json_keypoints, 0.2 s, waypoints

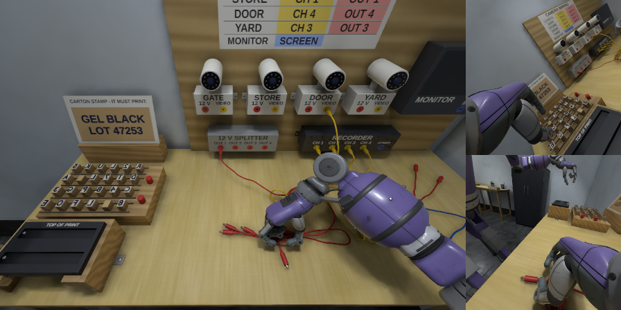R 379 -119 27, -44 0 -90, -1 100 0, 13, tips 17 27 107, 17 67 108, 6 43 74, -10 40 66. L 381 460 222, 35 -14 -93, -86 35 -38, 17, tips 15 -24 124, 16 -69 125, 6 -43 74, -10 -40 66. Base. Head 0 43. Camera 177 0 516, 74 0 -68, 0 -100 0
{"right": {"points": [431.5, -118.2, 134.5, 379.1, -135.1, 26.6, 378.7, -102.2, 26.6], "thumb": [17.4, 27.3, 106.7], "index": [17.3, 66.9, 107.6], "middle": [5.8, 43.4, 74.4], "ring": [-10.0, 39.9, 66.3]}, "left": {"points": [339.5, 476.7, 333.1, 365.5, 466.5, 214.9, 397.4, 453.4, 228.9], "thumb": [15.1, -24.1, 124.1], "index": [15.5, -69.3, 125.1], "middle": [6.4, -43.4, 74.2], "ring": [-10.3, -40.2, 66.4]}, "base": [0.0, 0.0, 0.000], "head": [-0.001, 0.742]}

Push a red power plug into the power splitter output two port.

{"right": {"points": [416.4, -119.0, 104.9, 365.8, -138.9, -3.3, 364.0, -106.3, -3.5], "thumb": [17.4, 27.4, 106.7], "index": [17.7, 67.1, 107.6], "middle": [5.7, 43.6, 74.7], "ring": [-10.0, 40.1, 66.9]}, "left": {"points": [338.5, 477.2, 332.5, 364.6, 467.0, 214.4, 396.3, 453.9, 228.4], "thumb": [14.9, -25.5, 123.5], "index": [15.5, -69.4, 125.0], "middle": [6.5, -43.6, 74.8], "ring": [-10.3, -40.2, 65.6]}}
